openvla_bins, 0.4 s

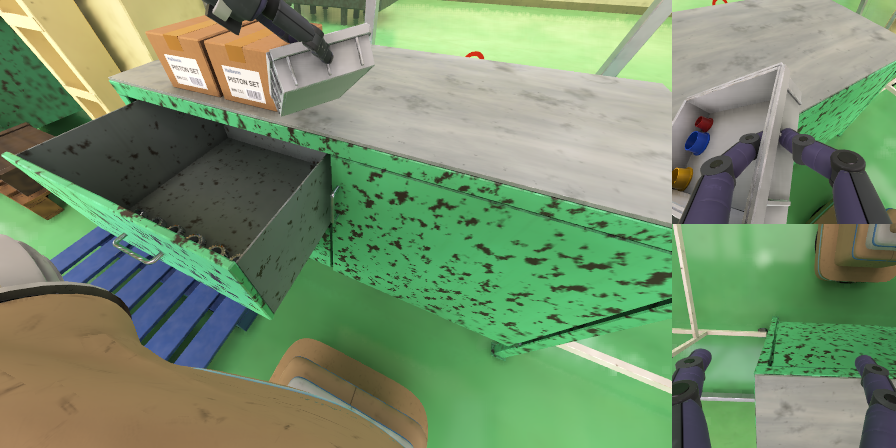R 545 16 5, 0 61 79, -90 -34 26, 126, tips 0 -74 146, 0 74 147. L -18 -229 302, 72 6 70, 53 60 -60, 0, tips 0 3 144, 0 -11 148. Camera 280, 0 -61 -79

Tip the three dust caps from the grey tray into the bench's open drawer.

128 128 128 128 128 128 255 128 128 128 128 128 128 120 130 126 129 129 127 0 128 129 129 128 129 127
